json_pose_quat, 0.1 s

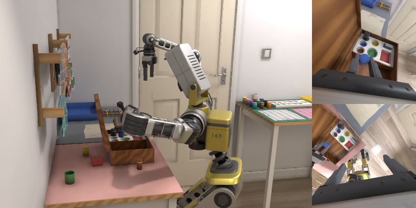R 357 -189 377, 0 0 -100, 0 -100 0, 110. L 424 68 139, 47 -60 -65, -78 -62 0, 27. Base. Camera -196 1631 716, 26 -93 -25, -96 -27 2
{"right": {"position": [0.357, -0.189, 0.377], "rotation": [0.001, 1.000, 0.000, 0.000], "gripper": 0.110}, "left": {"position": [0.424, 0.068, 0.139], "rotation": [0.183, 0.818, -0.393, 0.378], "gripper": 0.027}, "base": [0.000, 0.000, 0.000]}

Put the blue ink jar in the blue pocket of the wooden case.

{"left": {"position": [0.453, 0.032, 0.137], "rotation": [0.166, 0.834, -0.354, 0.390], "gripper": 0.022}}
